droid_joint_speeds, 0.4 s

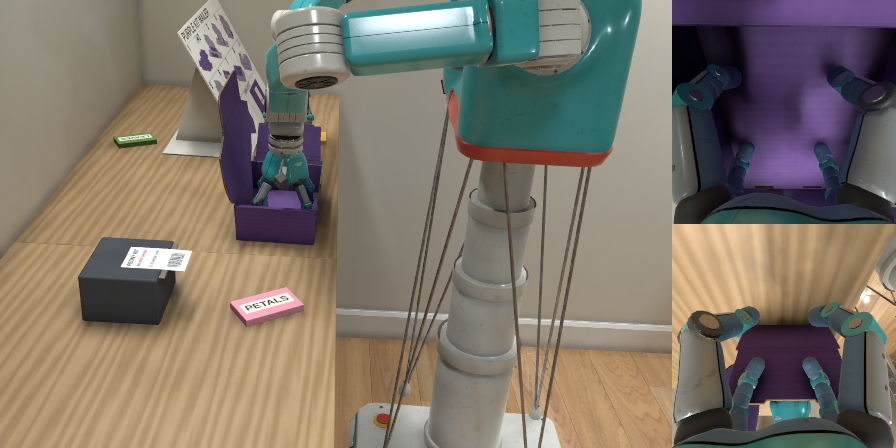R joints 69 50 -80 105 -93 59 110, 422 -124 891, -2 34 -94, -71 66 25, 59, tips 0 -37 123, 36 0 123, 0 36 123, -37 0 123. L joints 83 29 -103 94 -97 59 130, 406 87 815, 0 0 -100, 69 73 0, 95, tips 0 55 123, 54 0 123, 0 -53 123, -54 0 123. Torso joints 483. Base. Camera 282 1343 1433, 2 -89 -45, -100 -5 6

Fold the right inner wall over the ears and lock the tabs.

[0.17, -0.30, -0.05, -0.11, -0.03, 0.02, 0.25, 0.53, 0.000, 0.000, 0.000, 0.000, 0.000, 0.000, 0.000, 0.000, 0.000, 0.000, 0.000, 0.000, 0.01, 0.01, 0.00, 0.01, 0.01, 0.01, 0.00, 0.25, 0.000, 0.000, 0.000, 0.000, 0.000, 0.000, 0.000, 0.000, 0.000, 0.000, 0.000, 0.000, -0.005, 0.000, 0.000, 0.000]
